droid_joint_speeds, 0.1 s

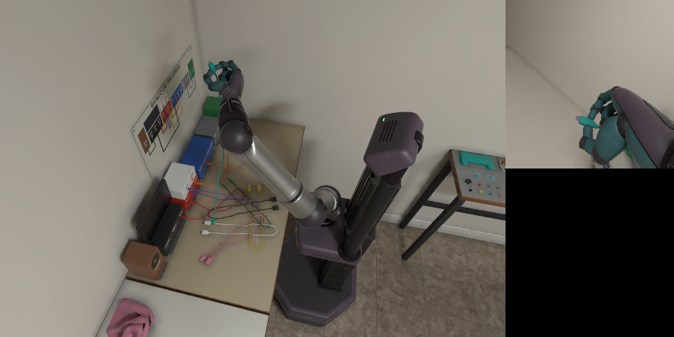R joints -72 44 -125 44 -8 73 121, 472 44 748, 86 -51 3, -51 -85 15, 3, tips 19 34 106, 19 57 108, 7 45 63, -10 43 56, -22 42 51. Torso joints 586. Base. Camera 196 730 1220, 15 -61 -78, -97 -23 0

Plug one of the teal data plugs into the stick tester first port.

[0.37, 0.00, -0.05, 0.08, -0.14, 0.03, 0.00, 1.00, 0.000, 0.000, 0.000, 0.000, 0.000, 0.000, 0.000, 0.000, 0.000, 0.000, 0.000, 0.000, 0.000, 0.000, 0.000, 0.000, 0.000, 0.000, 0.00]
